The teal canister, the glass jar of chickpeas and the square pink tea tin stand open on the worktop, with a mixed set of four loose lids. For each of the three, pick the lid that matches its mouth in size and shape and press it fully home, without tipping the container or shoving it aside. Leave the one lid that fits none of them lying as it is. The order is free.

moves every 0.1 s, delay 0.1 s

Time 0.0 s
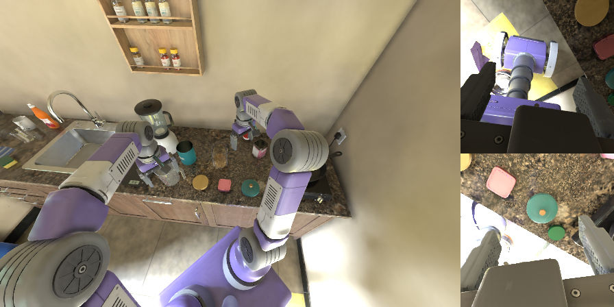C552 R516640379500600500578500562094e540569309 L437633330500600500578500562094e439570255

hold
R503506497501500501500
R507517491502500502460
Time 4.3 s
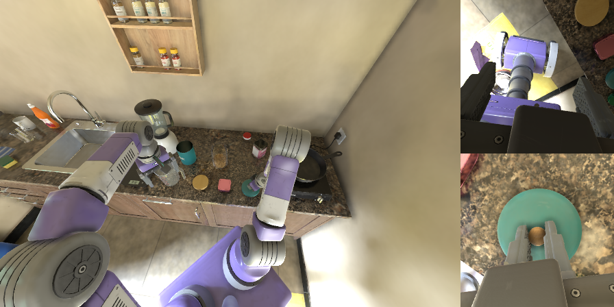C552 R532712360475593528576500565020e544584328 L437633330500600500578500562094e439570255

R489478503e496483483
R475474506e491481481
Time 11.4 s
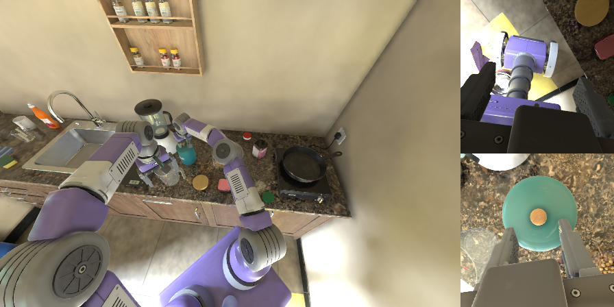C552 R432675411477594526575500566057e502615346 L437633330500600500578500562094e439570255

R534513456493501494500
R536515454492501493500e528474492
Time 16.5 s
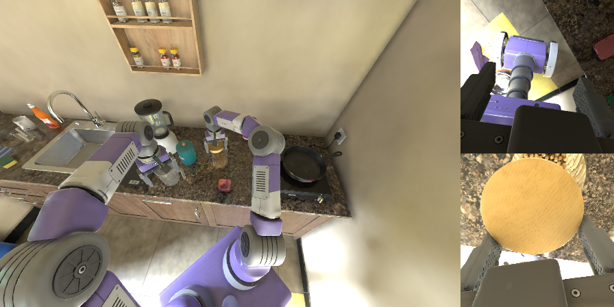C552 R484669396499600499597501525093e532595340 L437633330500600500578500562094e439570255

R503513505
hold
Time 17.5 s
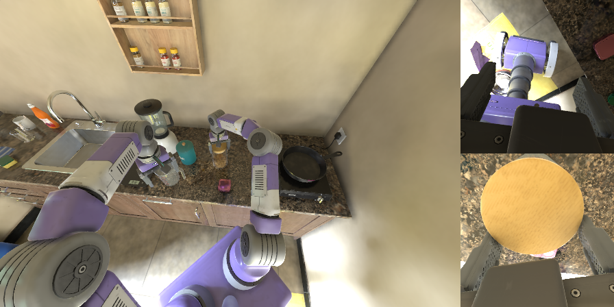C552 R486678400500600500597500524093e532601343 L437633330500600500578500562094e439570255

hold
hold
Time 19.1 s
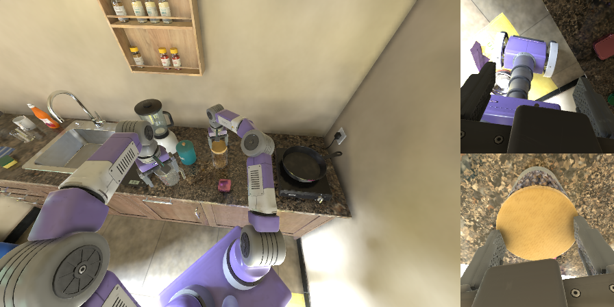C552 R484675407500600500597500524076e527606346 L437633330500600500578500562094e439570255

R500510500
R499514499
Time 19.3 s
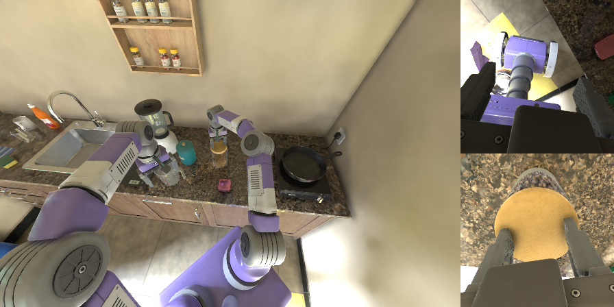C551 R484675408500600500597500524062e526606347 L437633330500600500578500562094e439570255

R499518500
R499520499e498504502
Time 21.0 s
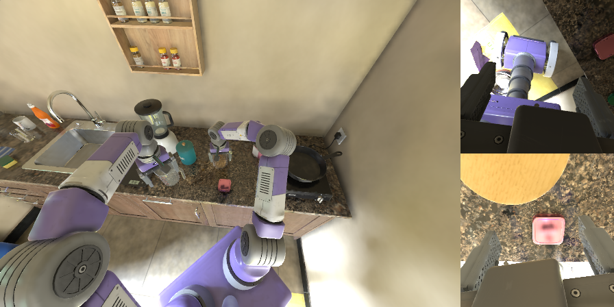C552 R488681382500600505600500506094e537588334 L437633330500600500578500562094e439570255

R506529457502510500500
R506529459502509500500
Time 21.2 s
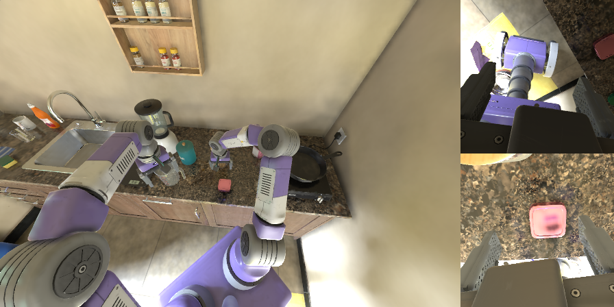C552 R490687373500600507600500499094e538585331 L437633330500600500578500562094e439570255

R505528463502507500500
R503525473501505500500
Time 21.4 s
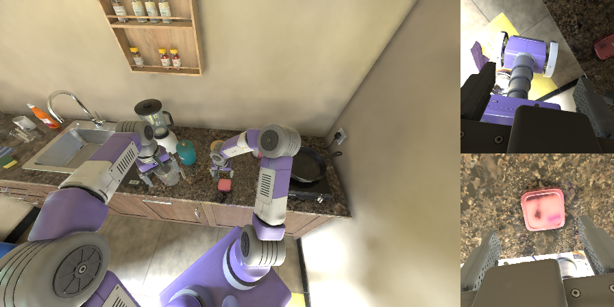C552 R491693364501600509600500492094e536583330 L437633330500600500578500562094e439570255

R502520483
R501512492
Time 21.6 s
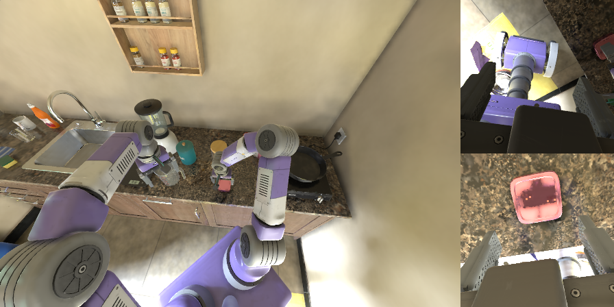C552 R492700357501599510599500488094e534584331 L437633330500600500578500562094e439570255

hold
hold
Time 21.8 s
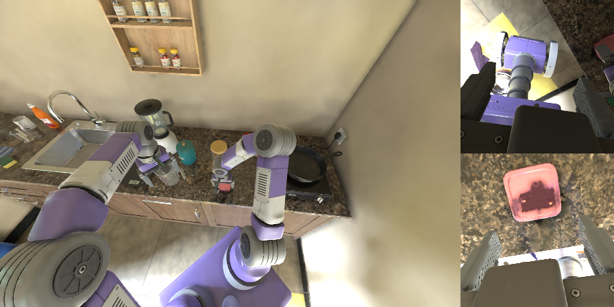C552 R492702355501599510599500488094e534584331 L437633330500600500578500562094e439570255

hold
R501507507
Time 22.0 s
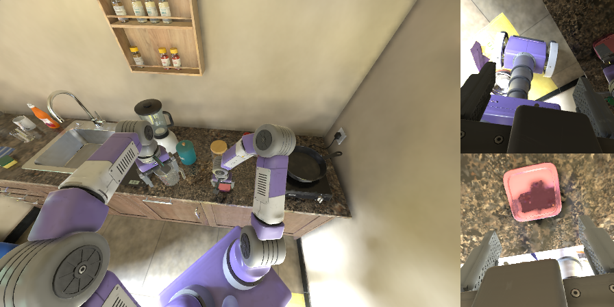C552 R492702355501599510599500488094e534585331 L437633330500600500578500562094e439570255

R502514514
R503520518500499500500
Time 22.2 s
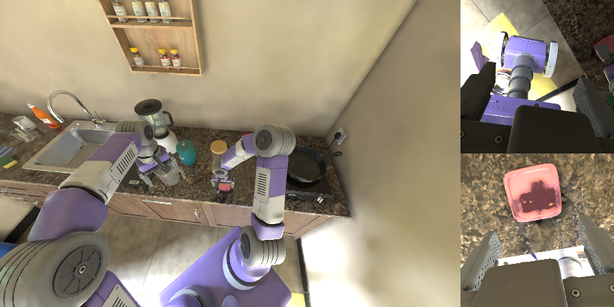C552 R492704357501599510599500488094e533587334 L437633330500600500578500562094e439570255

R502522517
R502521512
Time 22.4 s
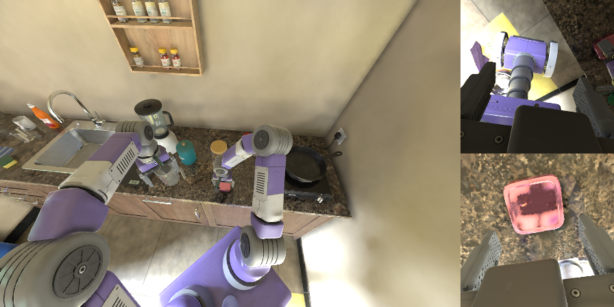C552 R492707360501599510599500488094e533589335 L437633330500600500578500562094e439570255

R501519507
R500518503
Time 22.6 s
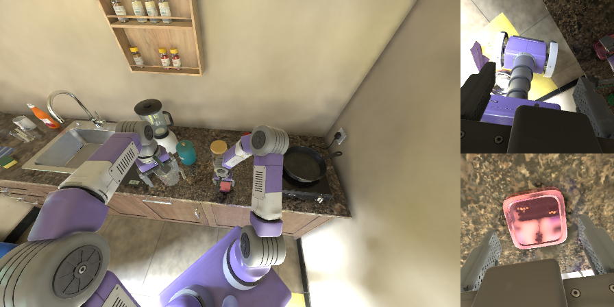C552 R493712363501600510599500489094e532593338 L437633330500600500578500562094e439570255

R500517501
R500510501
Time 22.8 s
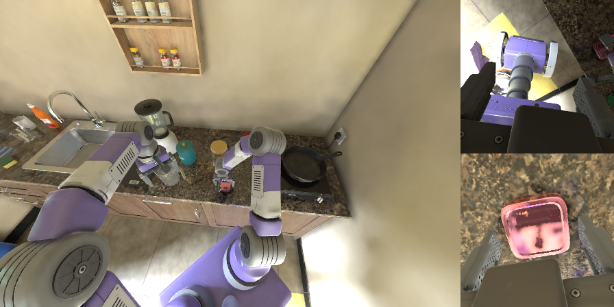C552 R493716364501600510599500489094e531596340 L437633330500600500578500562094e439570255

hold
hold
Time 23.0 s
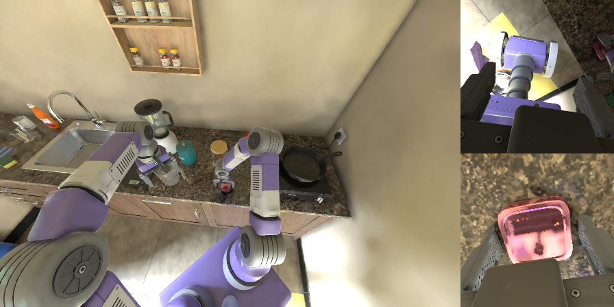C552 R493718364501599510599500489094e530597341 L437633330500600500578500562094e439570255

R500500500500500500460
R500500500500500500460
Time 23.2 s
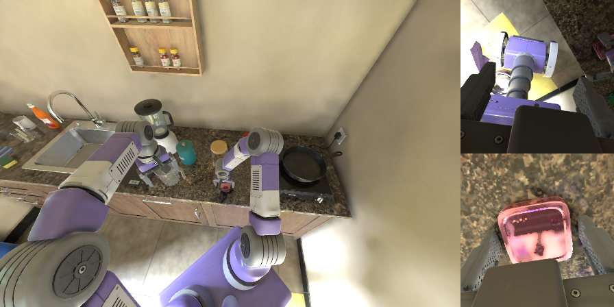C552 R493718364501599510599500489094e530597341 L437633330500600500578500562094e439570255

R500500500500500500460
R500500500500500500460
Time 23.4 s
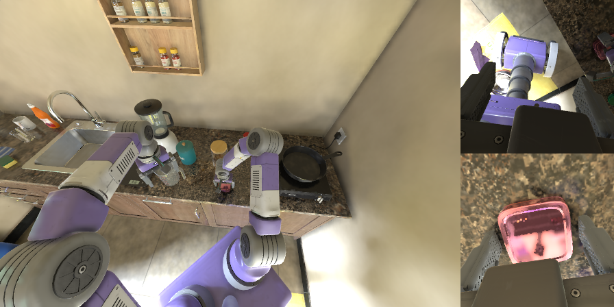C552 R493718364501599510599500489089e530597342 L437633330500600500578500562094e439570255

R500500500500500500490
R500500500500500500490
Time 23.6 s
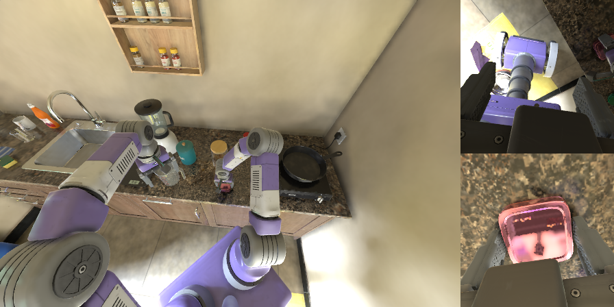C552 R493718364501599510599500489081e530597341 L437633330500600500578500562094e439570255

R500500500500500500490
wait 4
R502489503
R507478507500502500500
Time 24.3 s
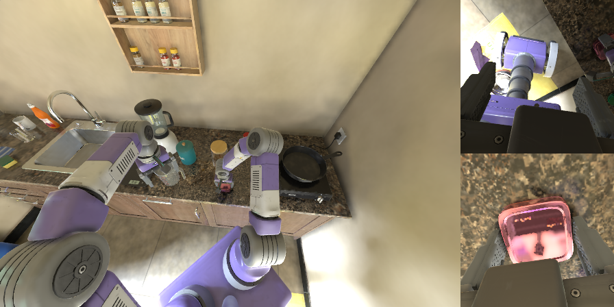C552 R493718364501599510599500489081e530597341 L437633330500600500578500562094e439570255

R516472517500505500500
R525473527500509500500
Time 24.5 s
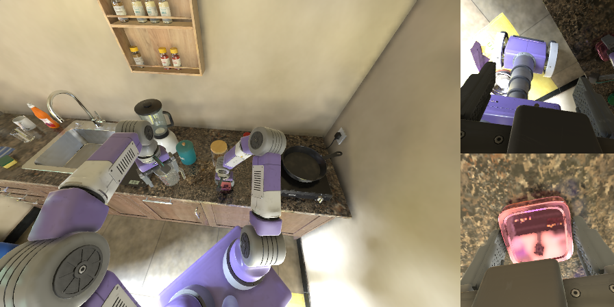C552 R494714365501599510599500488081e533594339 L437633330500600500578500562094e439570255

R531475533500512500500
R533476535500513500500
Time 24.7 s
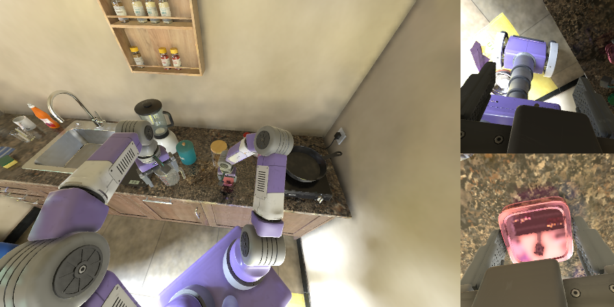C552 R499708371502599510598500482081e537592337 L437633330500600500578500562094e439570255

R533476535500514500500
R533476534500514500500
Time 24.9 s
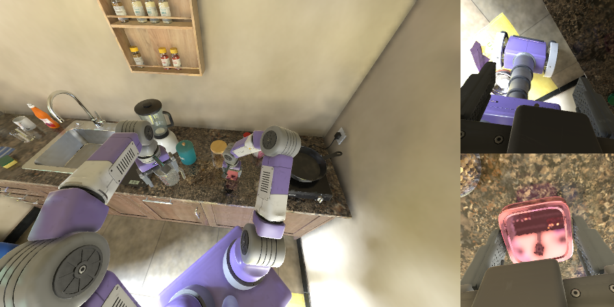C552 R506703378503599510596500472081e542591335 L437633330500600500578500562094e439570255

R533477534500515500500
R533477535501515500500
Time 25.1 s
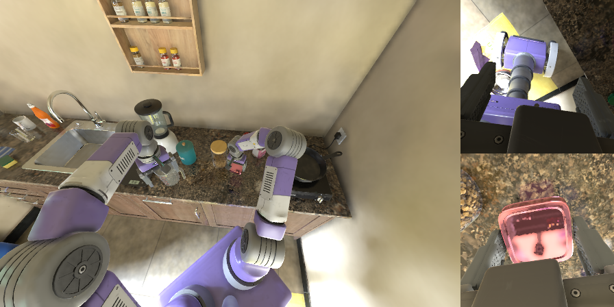C552 R514697385504600509592500462081e545590334 L437633330500600500578500562094e439570255

R533478536501515500500
R534480536500515500500
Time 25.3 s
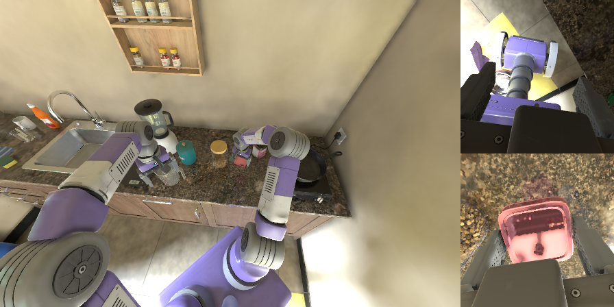C552 R523691395505599509586500449081e548592334 L437633330500600500578500562094e439570255

R535482536500515499500
R535484537500515499500e499516512
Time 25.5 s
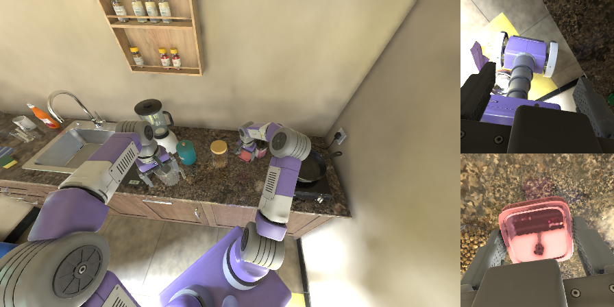C552 R528688401505600508582500442081e549593335 L437633330500600500578500562094e439570255

R535486537500514500500
R534488537501513500500
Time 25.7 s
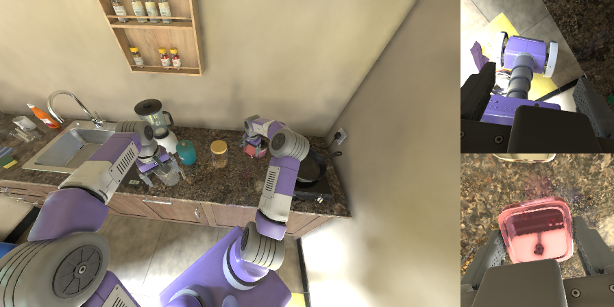C552 R536684408507599507575500433081e549597337 L437633330500600500578500562094e439570255

R533492535501511499500
R530495532501508499500
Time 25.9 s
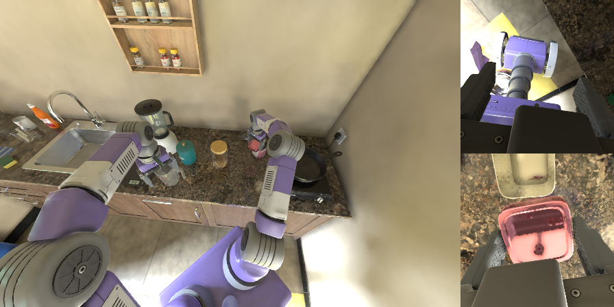C552 R543682416507600507568500426081e549603341 L437633330500600500578500562094e439570255

R523502525501505500500
R515511516501503500500
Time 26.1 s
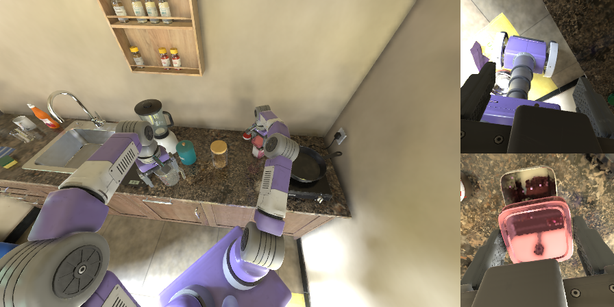C552 R549681423508599506563500422081e547611345 L437633330500600500578500562094e439570255

R507513508
R503507503
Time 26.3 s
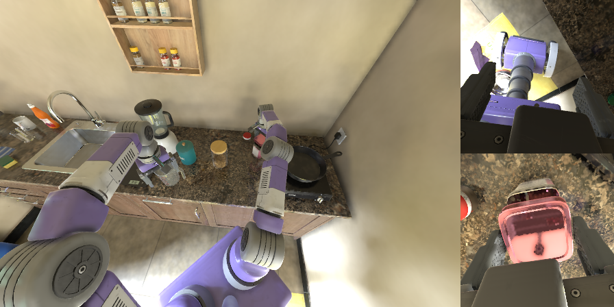C552 R553684427508600506561500421081e546619348 L437633330500600500578500562094e439570255

hold
hold
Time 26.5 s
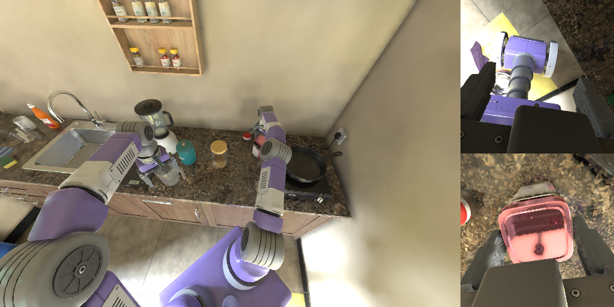C552 R554685427508599507561500421081e546620349 L437633330500600500578500562094e439570255

hold
R499505500
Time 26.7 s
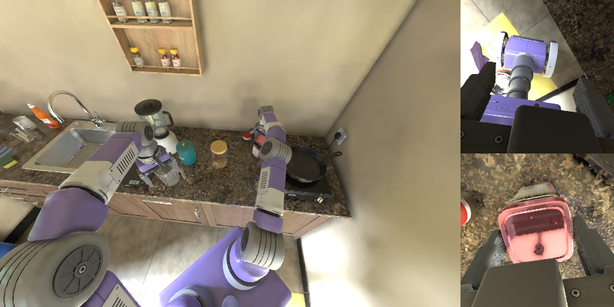C552 R554685427508599507561500421081e546619349 L437633330500600500578500562094e439570255

R499510501
R500513500
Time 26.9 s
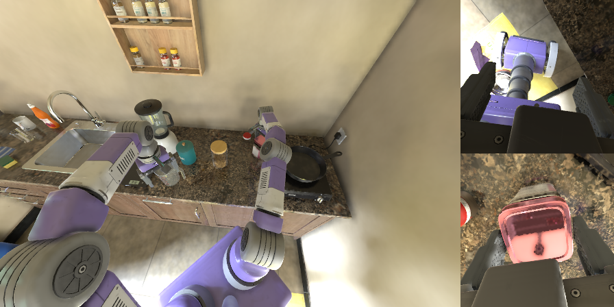C552 R553686427508599507561500421081e546620349 L437633330500600500578500562094e439570255

R500511500
R500510500
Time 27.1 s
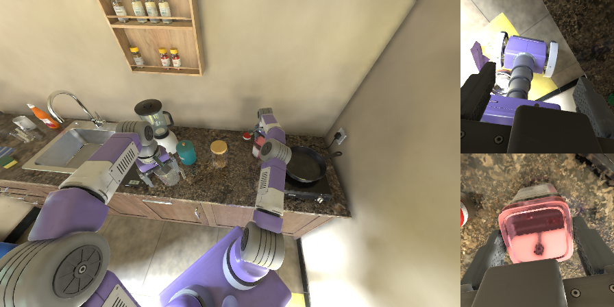C552 R554689427508599507561500421081e546621349 L437633330500600500578500562094e439570255

R500508500
R500505500
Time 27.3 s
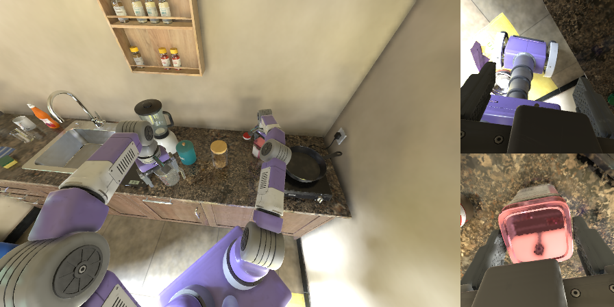C552 R553691427508599507561500421081e546622349 L437633330500600500578500562094e439570255

hold
hold
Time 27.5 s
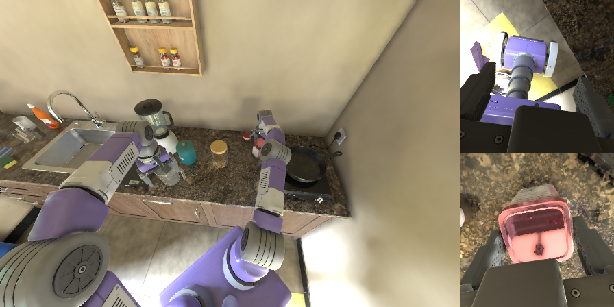C552 R553692427508599507561500421081e546622349 L437633330500600500578500562094e439570255

R500500500
hold
R500504500
R500507500500500500511
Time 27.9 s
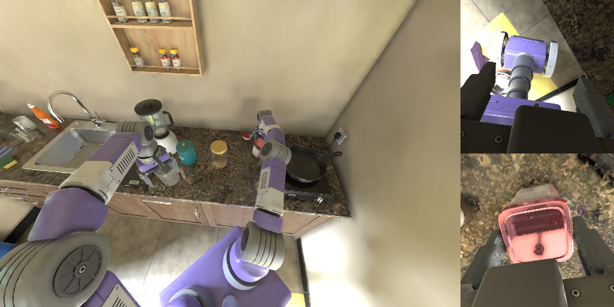C552 R553692427508599507561500421081e547622349 L437633330500600500578500562094e439570255

hold
hold
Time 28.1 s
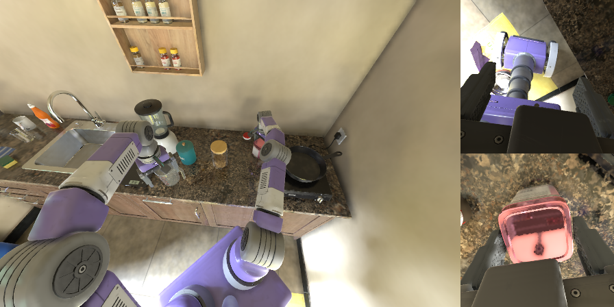C552 R553693427508599507561500421081e547623349 L437633330500600500578500562094e439570255

hold
hold
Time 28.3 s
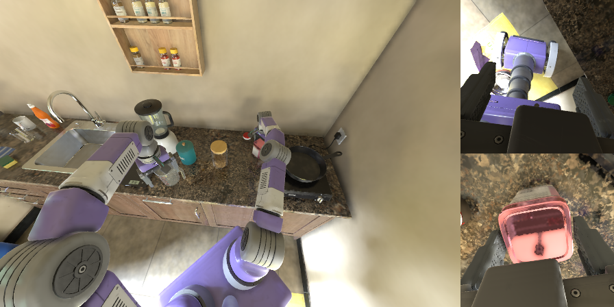C552 R553693427508599507561500421089e547623349 L437633330500600500578500562094e439570255

hold
R500499500
R500493500
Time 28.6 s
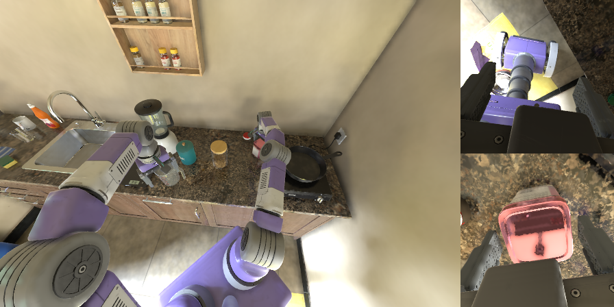C552 R553693427508599507561500421092e547623349 L437633330500600500578500562094e439570255

R501488501500500499500
R505488504502500497500
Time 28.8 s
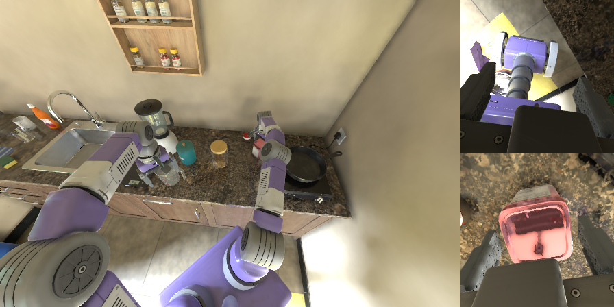C552 R553692427508599507561500421092e547622349 L437633330500600500578500562094e439570255

R508494506503500496500
R506498505
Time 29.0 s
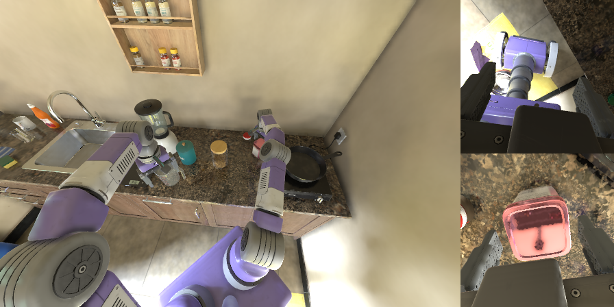C552 R554690428510599508561500421092e546621349 L437633330500600500578500562094e439570255

hold
R500500501
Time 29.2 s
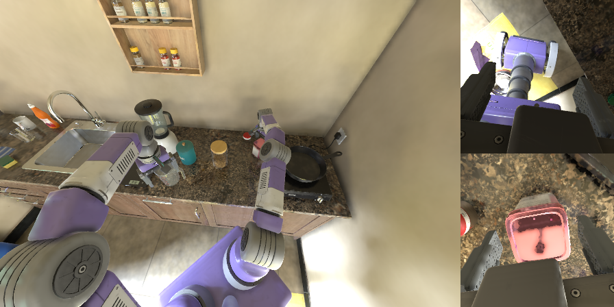C552 R556689429512599509561500421092e546622349 L437633330500600500578500562094e439570255

R500499500500500500460
hold
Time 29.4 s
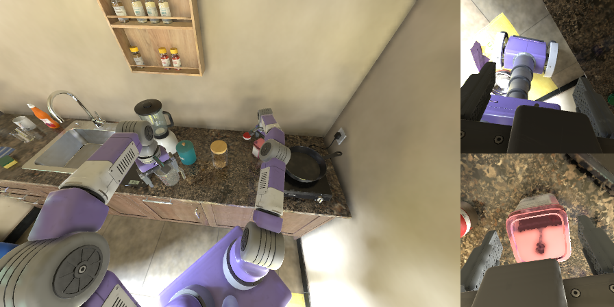C552 R556689429512599509561500421092e546622349 L437633330500600500578500562094e439570255

R500500500
hold
